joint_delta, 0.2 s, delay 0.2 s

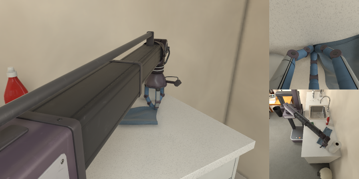R joints -42 254 252 0 -90 -146, 747 638 927, 0 0 -100, -99 -14 0, 4, tips 0 -10 148, 10 5 147, -8 4 148. Torso joints 692. Camera 250 -28 1330, 48 80 -37, 86 -51 1

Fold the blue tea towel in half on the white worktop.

R500500500499499500538t500534475i464480466m540479461
